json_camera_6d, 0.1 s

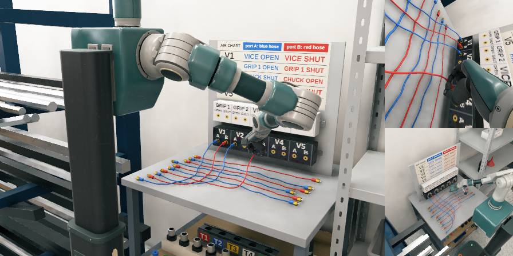R 265 109 1441, 41 77 49, -56 -21 80, 0, tips 18 39 107, 19 51 108, 7 45 62, -10 43 56, -22 42 51. Base. Camera 562, 0 -97 -26
{"arm": {"position": [0.265, 0.109, 1.441], "rotation": [-0.718, 0.607, -0.342, -0.560, -0.212, 0.801], "gripper": 0.000, "thumb": [0.018, 0.039, 0.107], "index": [0.019, 0.051, 0.108], "middle": [0.007, 0.045, 0.062], "ring": [-0.010, 0.043, 0.056], "little": [-0.022, 0.042, 0.051]}, "base": [0.000, 0.000, 0.000]}

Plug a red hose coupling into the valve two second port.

{"arm": {"position": [0.239, 0.103, 1.474], "rotation": [-0.628, 0.641, -0.441, -0.684, -0.184, 0.706], "gripper": 0.000, "thumb": [0.020, 0.057, 0.095], "index": [0.023, 0.034, 0.095], "middle": [0.007, 0.045, 0.062], "ring": [-0.011, 0.043, 0.056], "little": [-0.022, 0.042, 0.051]}, "base": [0.000, 0.000, 0.000]}
